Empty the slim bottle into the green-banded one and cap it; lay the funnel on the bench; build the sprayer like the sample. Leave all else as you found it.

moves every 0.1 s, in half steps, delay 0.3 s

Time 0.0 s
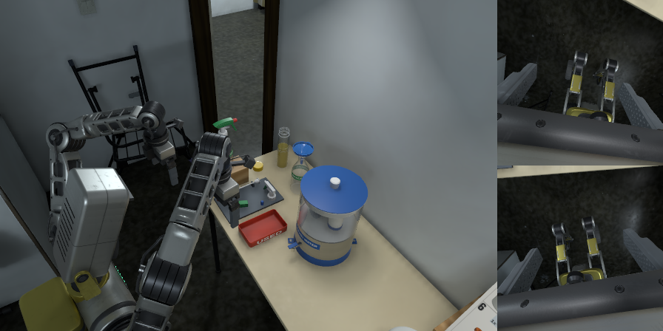C543 R478684403500600500562500422110e457656339 L431697453500600500562500422110e363664459

hold
R500498500 L500498500
R500490500e500490500 L500490500e500490500
R500480500e500478500 L500480500e500480500
R500470500e500468500 L500470500e500470500
R500464500e500462500 L500462500e500462500
R500454500e500458503 L500454500e501458498
R500448500e500458506 L500448500e503456497
R500450500e499460504 L500450500e503456497
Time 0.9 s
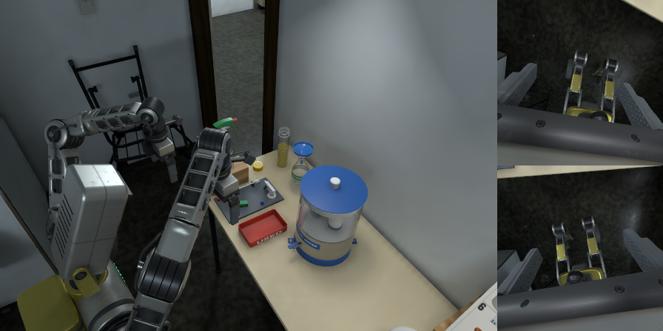C543 R478678403500600500562500422110e457650339 L431691453500600500562500422110e363658459

R500458500e500460500 L500460500e500460500
R500462500e501460498 L500462500e499460502
R500460500e501458498 L500460500e500460500
R500458500e500458500 L500458500e500458500
R500460500e500458500 L500460500e500458500
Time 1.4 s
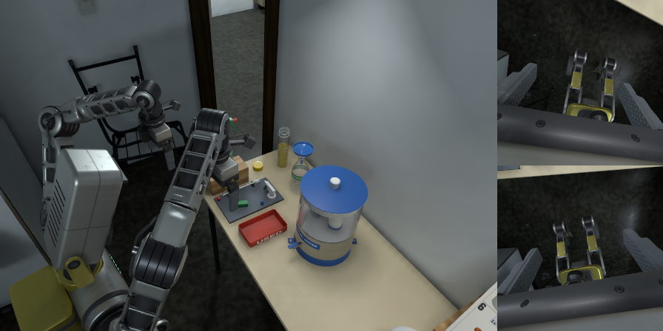C543 R478666403500600500562500422110e457639340 L431679453500600500562500422110e363646458

R500460500e500458500 L500458500e500458500
R500456500e500458500 L500456500e500458500
R500458500e500458500 L500458500e500458500
R500458500e500458500 L500460500e500458500
R500460500e500458500 L500462500e499460502
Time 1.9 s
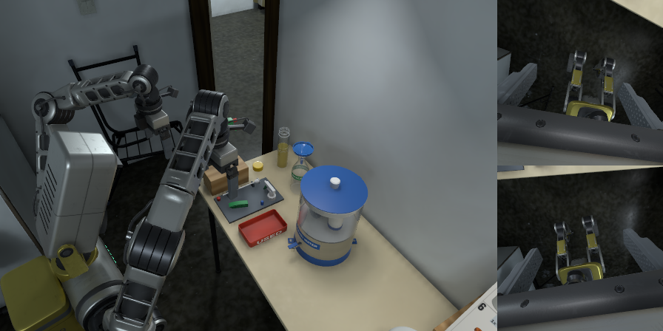C543 R478653403500600500562500422110e457627340 L431666453500600500562500422110e363635458

R500460500e500458500 L500460500e499460502
R500460500e500458500 L500458500e500458500
R500458500e500458500 L500458500e500458500
R500458500e500458500 L500458500e500458500
R500456500e500458500 L500458500e500458500
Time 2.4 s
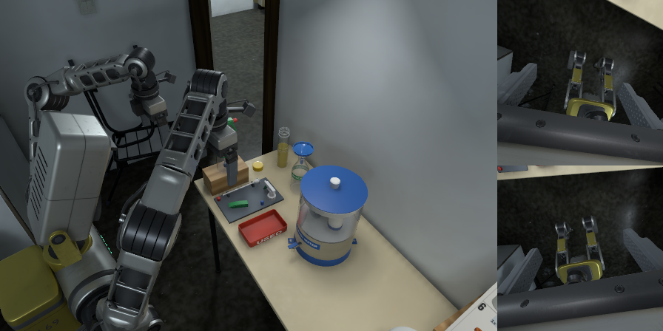C543 R478643403500600500562500422110e457616340 L431656453500600500562500422110e363624458

R500458500e500458500 L500458500e500458500
R500460500e500458500 L500460500e500458500
R500460500e500458500 L500460500e500458500
R500462500e500458497 L500462500e499458502
R500468500e502458494 L500468500e497460503
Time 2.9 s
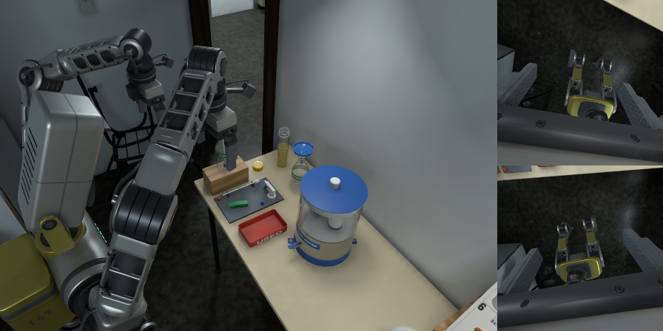C543 R478632403500600500562500422110e457605340 L431645453500600500562500422110e363612458

R500478500e502466494 L500478500e497470503
R500488500e500482497 L500488500e499484502
hold
hold
hold
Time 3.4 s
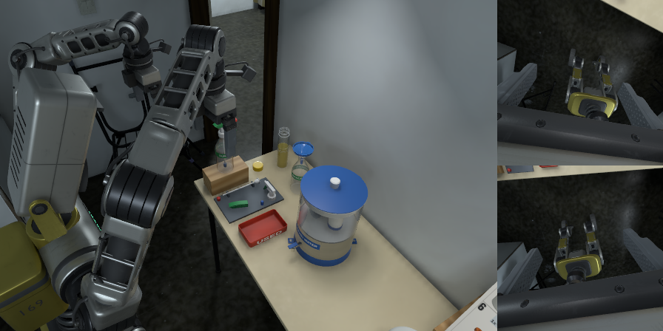C543 R478624403500600500562500422110e457595339 L431636453500600500562500422110e363604459

B503500505
L500500500 B507500515
B512500526
B517501536
R500500503 L500500503 B522501545
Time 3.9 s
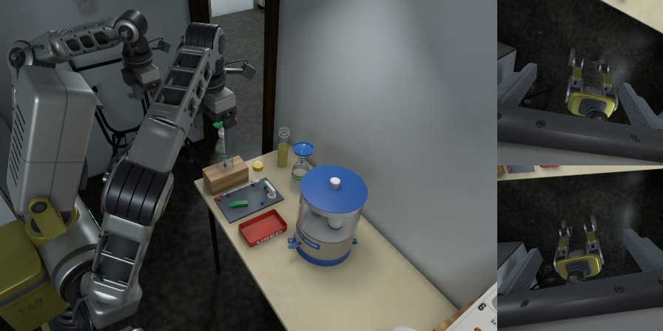C543 R478623405500600500564500423110e459595341 L430636454500600500564500423110e362604459

R499500504 B526501554
L499500502 B529501562
L499500502 B532502568
B534503573
R499500502 B536503577
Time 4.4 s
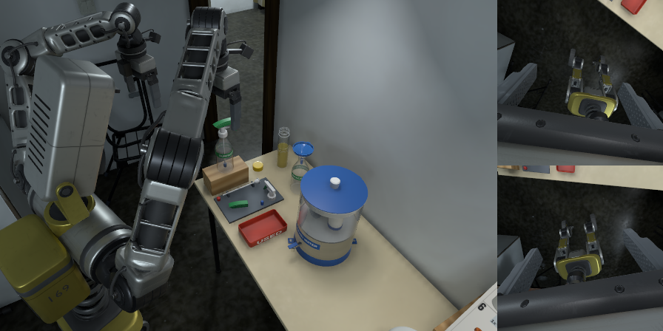C543 R478623433500600500578500437110e470596364 L421636472500600500578500438110e354604462

L499500502 B538503579
B538503580
B537503580
B536502578
B535502574
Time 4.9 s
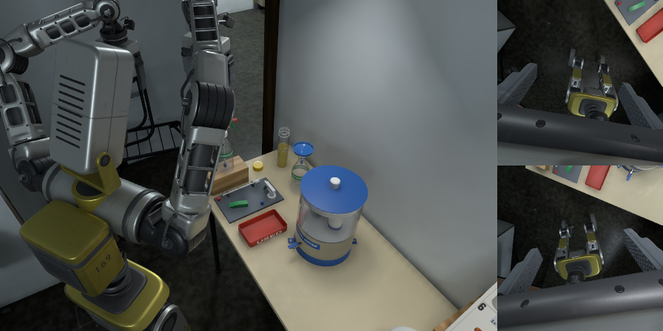C543 R467623472500600500593500463110e480596402 L401636492500600500593500463110e340604463

B533502569
B530502564
B527502557
B523501548
B518500538
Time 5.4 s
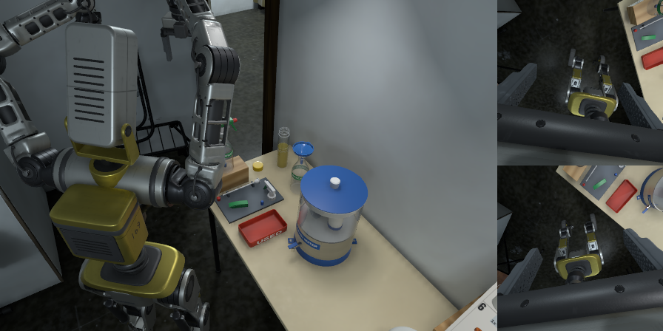C543 R450623500500600500599500486110e479596440 L381636504500600500599500486110e328604460

B513500529
R503498497 L503498497 B508500518
L501498498 B504500508
R503500497 B502500497
R504500498 L503500500 B503500488
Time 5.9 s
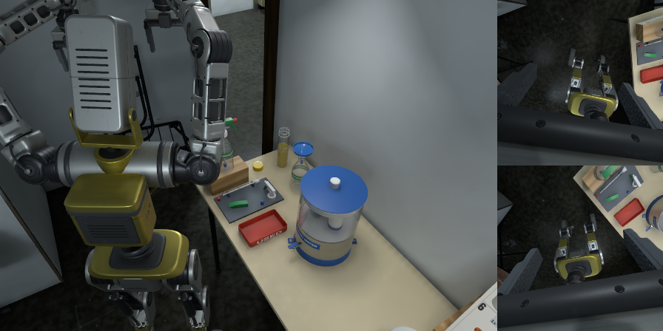C543 R438623514500600500600500499110e474596457 L369636508500600500600500500110e322604458

B505500478
B508500469
B510500460
L502500501 B512499453
R503500500 B514499445
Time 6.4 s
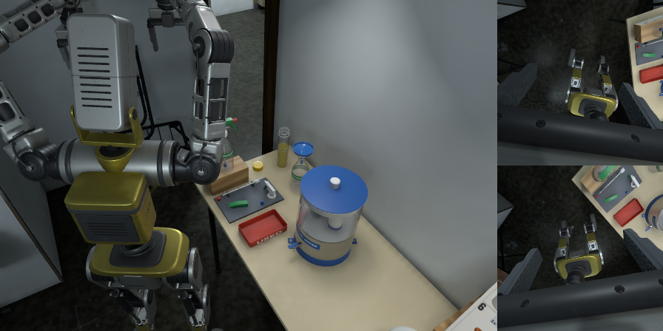C543 R445623514500600500600500492110e477595456 L376636513500600500600500492110e325604465

B516499438
L502500501 B517499432
L502500501 B518499428
B519499424
B519499421
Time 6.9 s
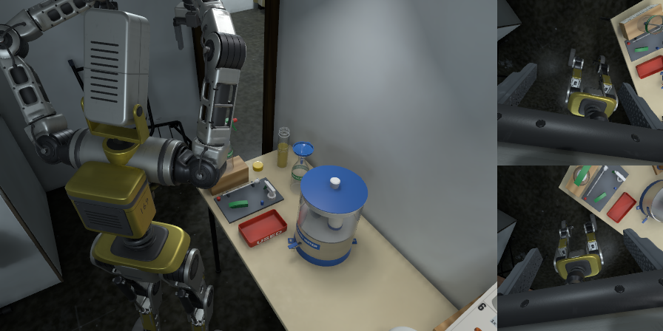C543 R465623512500600500596500473110e485596448 L397636526500600500596500473110e338604490

B520498419
R501500498 L501500498 B520498418
B520498418
B520499420
B520499423
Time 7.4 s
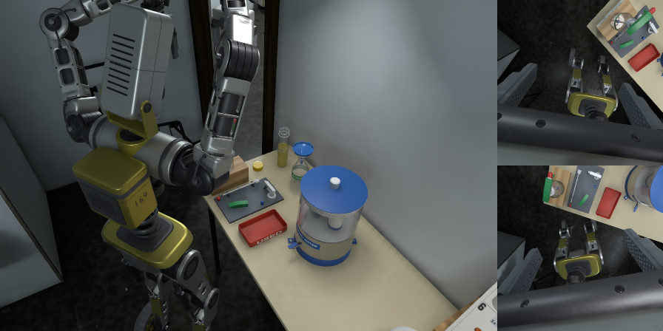C543 R492623503500600500584500446110e493595436 L432636535500600500584500446110e365604519

B518499426
B517499431
B516499437
B514499443
R499500502 L499500502 B512499450
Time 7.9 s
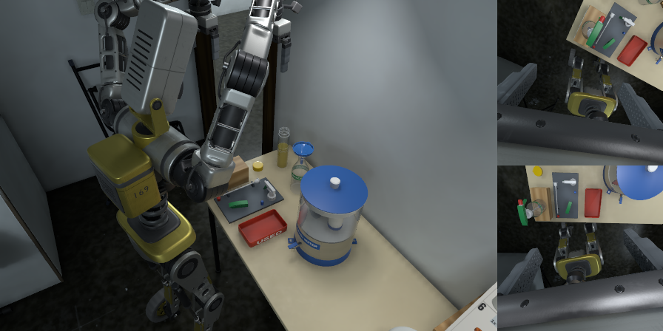C543 R515623486500600500565500424110e496596422 L466636535500600500565500424110e398604538

B510500458
B509500466
R497500503 B506500475
L499500502 B504500485
R499500502
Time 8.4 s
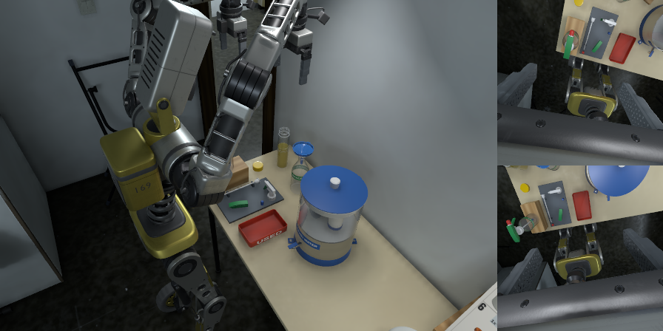C543 R526623473500600500550500414110e497596413 L487636529500600500551500414110e420604545

hold
L499500502
hold
L500500500
hold
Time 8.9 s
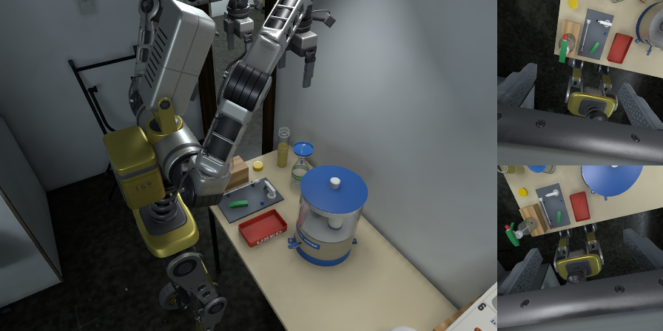C543 R528623471500600500548500412110e497596412 L489636529500600500548500412110e423604546

hold
R500512513502518504470e514506502
R501524527506538508500e531514503
R503536539508556515500e546524505
R505540546508566518500e550528506
R504544551509572521500e543528511
R503544552506574524500e535524512
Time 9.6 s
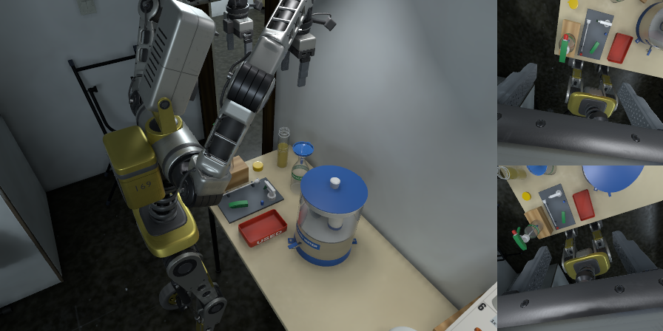C543 R528627475496600503531504405080e502598413 L489636529500600500548500412110e423604546

R501544551503574524500e525520517
R501544551502572525500e523520517
R501544551499572528500e525524517
R503544552498572530500e524522518
R504544554497570531500e527526518
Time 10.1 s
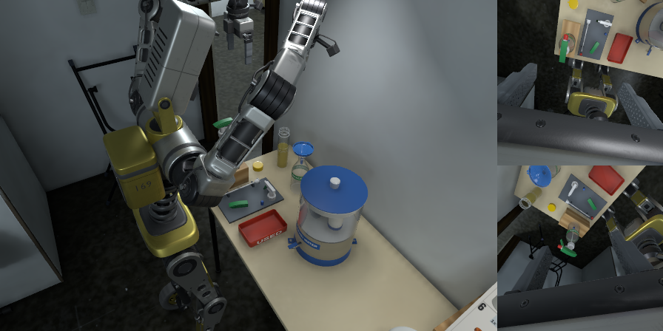C543 R529639489482597516464509407080e511605416 L489636529500600500548500412110e423604546

R503544552495570533500
R503542552494568534500
R504542551491566538500e524532521
R504542551490566539500e524534521
R504542551487566539500
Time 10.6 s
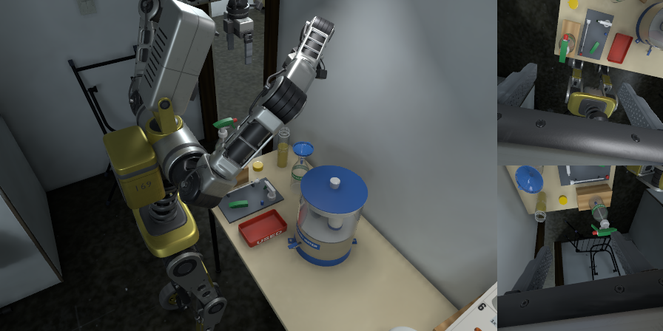C543 R529650503469590529415488449080e518611422 L490636529500600500548500412110e423604546

R502544549487564539500e520532520
R499546547487562539500e521532515
R502548541485562539500
R500550537485562539500
R498552533484562537500e516522500
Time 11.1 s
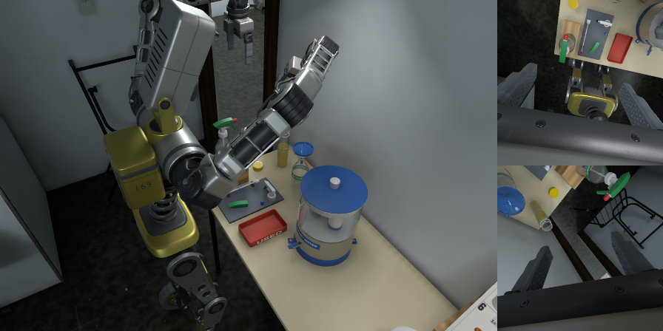C543 R530662517459581542413452507080e523620428 L489636529500600500548500412110e423604546

R499554528484564537500
R499556526484564537500e512516495
R496560520484564537500e510512495
R493562518486564535500
R494562513488566535500
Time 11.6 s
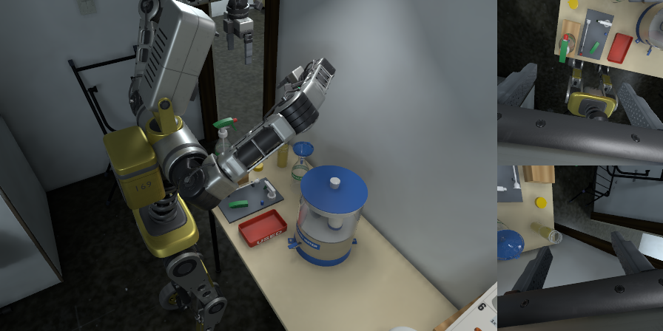C543 R530676526460573556454432557080e527626429 L489636529500600500548500412110e423604546

R492564509491566535500
R492568503491566535500
R490570499496568536500
R490572497500568534500
R489574491504568532500
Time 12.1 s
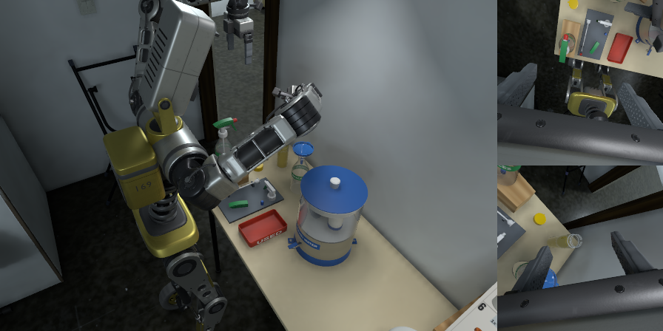C543 R528694530474568568519434573080e527626429 L489636529500600500548500412110e423604546

R486574488508568533500
R486574485515566534500
R487576484520564535500
R489576485524562536500
R489574485528558538500
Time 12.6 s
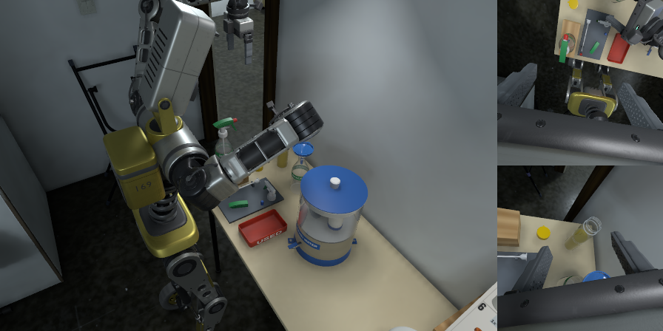C543 R524716527502560580580451534080e534639427 L489636529500600500548500412110e423604546

R490572487533554539500
R492570493535548536500e478662473
R498564509531536529500
R502556525524526524500
R513548543517516517500
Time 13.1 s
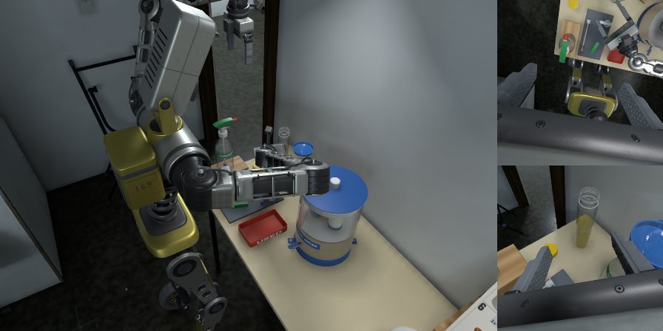C543 R521733524526545586596480482080e538684418 L489636529500600500548500412110e423604546

R519542558511508509500
R525534572505504504500e469522558
R527532576e468510565
R527526570e469506560
R521522555
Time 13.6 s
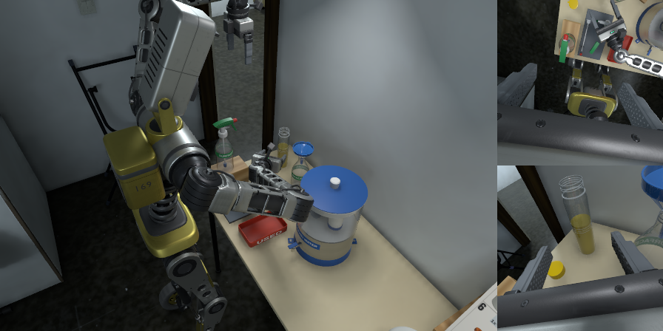C543 R524747534535534587593500462080e528701426 L489636529500600500548500412110e423604546

R512512532
hold
hold
hold
R507508522
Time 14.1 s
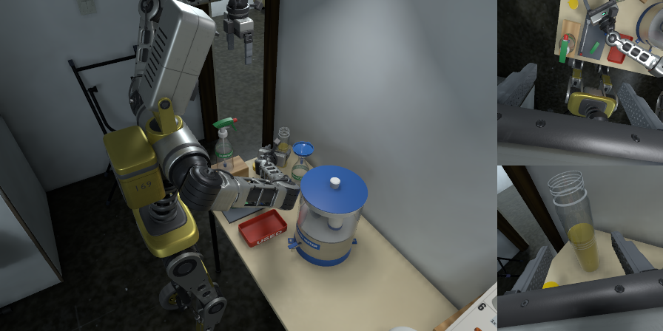C543 R530753548536534587593500462080e522703436 L489636529500600500548500412110e423604546

R516516543
R516518548
R516518543
R514516539
R514512533
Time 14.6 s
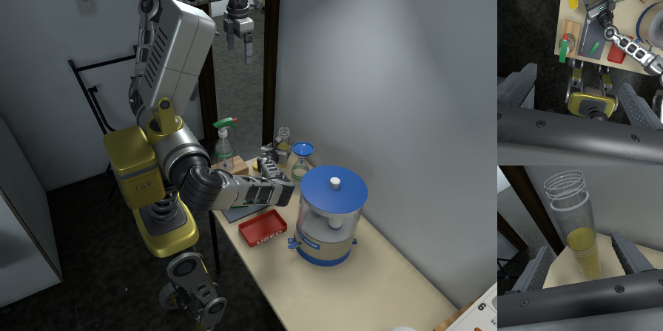C543 R533756557535534587593500462080e517704443 L489636529500600500548500412110e423604546

R512512532501500498500
R511512528
R505510515499500502500
hold
hold
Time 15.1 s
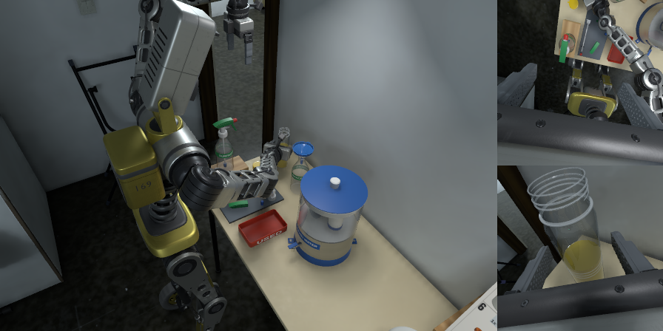C543 R536759565535534587593500463080e504706454 L489636529500600500548500412110e423604546

hold
hold
R500500500500500500460
hold
hold
hold
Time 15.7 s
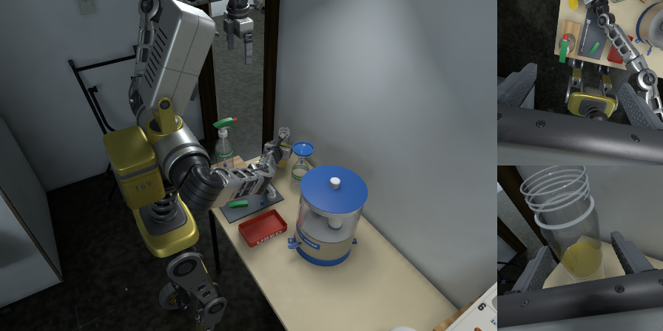C543 R536759565535535587593500463072e503706455 L489636529500600500548500412110e423604546

hold
hold
R499478502
R497458503502504501490
R488462508505510512500
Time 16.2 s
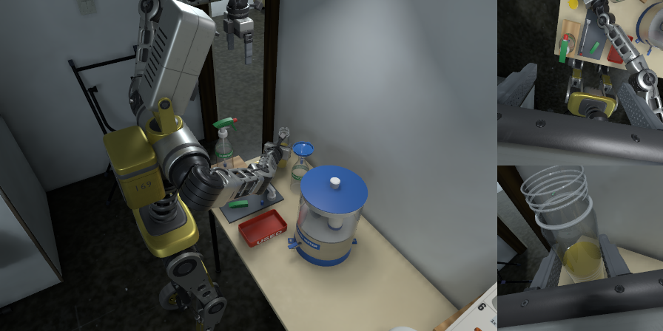C543 R536759565535535587593501462048e503706455 L489636529500600500548500412110e423604546

R477478509509518523500
R477478496512526532500e508500494
R487470478517530536500e525504474
R497462461518530537500
R499456452518530537500
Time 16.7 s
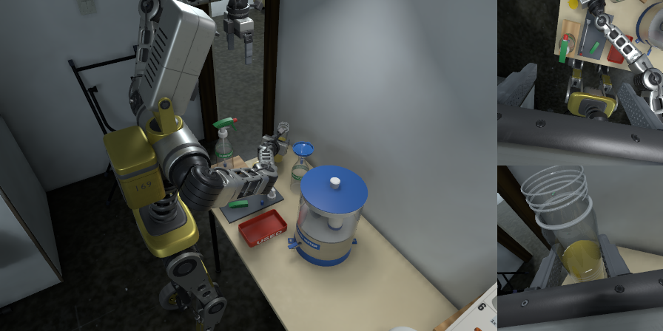C543 R532751566541535584586517451048e508704453 L489636529500600500548500412110e423604546

R500452450520530535500
R502452452521530534500
R502452452522532532500
R502452454522530532500e506518468
R500460469524520531500e506514471
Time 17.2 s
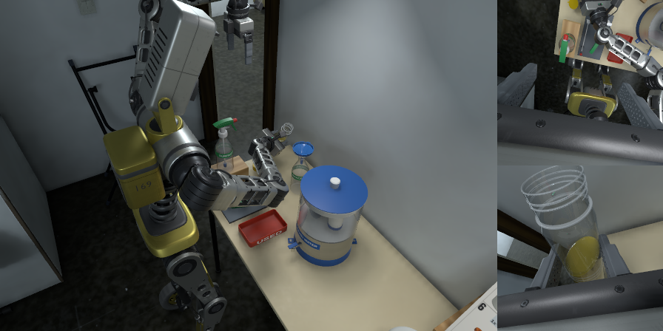C543 R532740554551537577558551437048e515708441 L489636529500600500548500412110e423604546

R502470486528510529500e504514474
R504476495531504529500
R504478498529500528500
R504484495526500528500
R503486497524500524500
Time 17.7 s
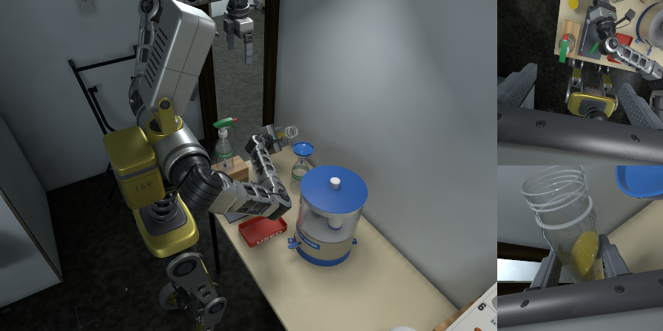C543 R533730546552535578527580447048e516713433 L490636529500600500548500412110e423604546

R503492497515500516500
hold
hold
hold
hold
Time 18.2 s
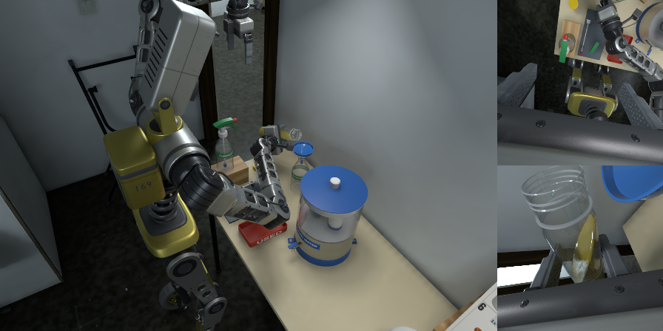C543 R533728546547531583515590458048e515716428 L490636529500600500548500412110e423604546

hold
hold
hold
hold
hold
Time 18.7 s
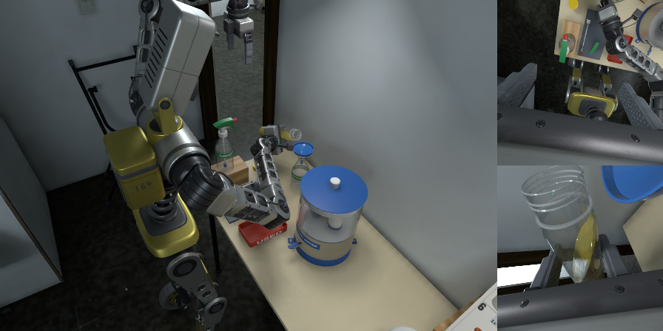C543 R533728546547531583515590458048e515716429 L490636529500600500548500412110e423604546

hold
hold
hold
hold
hold
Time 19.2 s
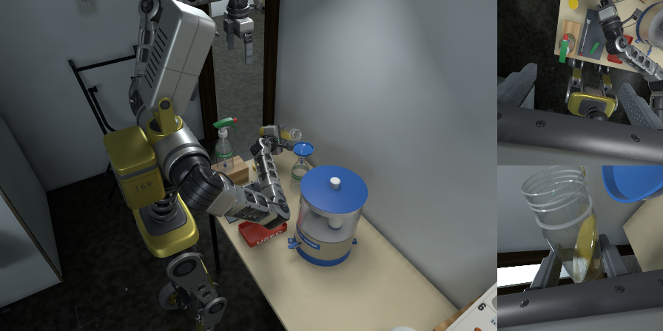C543 R533728546547531583515590458048e515716429 L490636529500600500548500412110e423604546

hold
hold
hold
hold
hold
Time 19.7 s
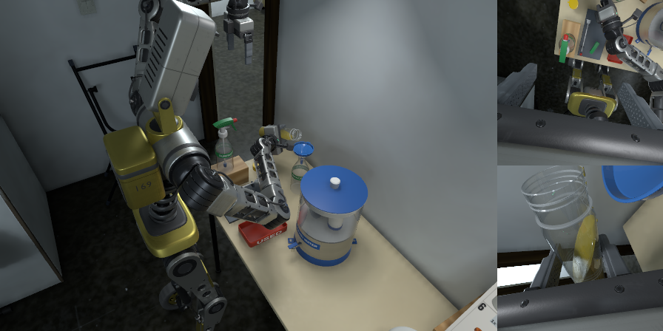C543 R533728546547531583515590458048e515716429 L490636529500600500548500412110e423604546

hold
hold
hold
hold
hold
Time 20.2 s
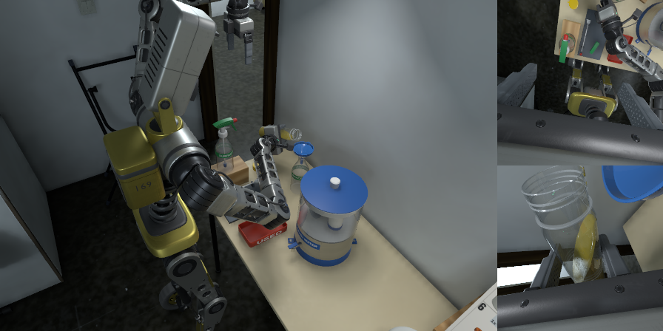C543 R533728546547531583515590458048e515716429 L490636529500600500548500412110e423604546

hold
hold
hold
hold
hold
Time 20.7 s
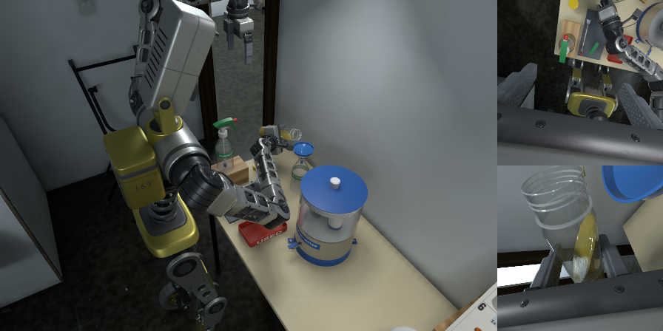C543 R533728546547531583515590458048e515716429 L490636529500600500548500412110e423604546

hold
hold
hold
hold
hold
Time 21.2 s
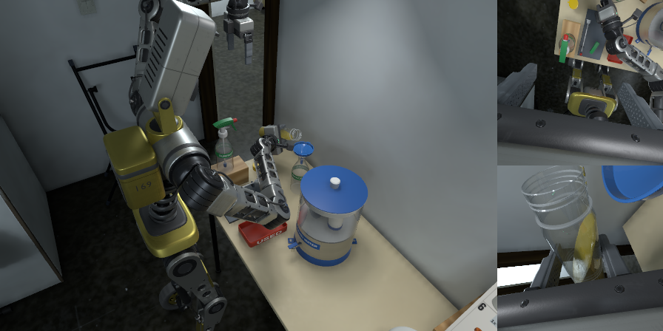C543 R533728546547531583515590458048e515716429 L490636529500600500548500412110e423604546

hold
hold
hold
hold
hold
